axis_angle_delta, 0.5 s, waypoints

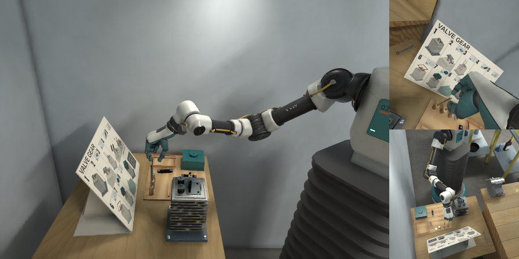R 513 -530 187, 7 0 -100, 85 -52 6, 8, tips 15 30 124, 15 63 125, 6 44 74, -10 40 66, -22 39 59. Base. Camera 851 187 698, -52 -73 -43, -83 55 8

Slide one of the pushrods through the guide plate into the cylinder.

position: 0.8 -1.7 -0.7; rotation: -0.82 0.40 0.41 2.6; gripper: 0.8; thumb: 0.0 -0.1 0.0; index: 0.0 0.0 0.0; middle: 0.0 0.0 0.0; ring: 0.0 0.0 0.0; little: 0.0 0.0 -0.1
base: 0.0 0.0 0.0
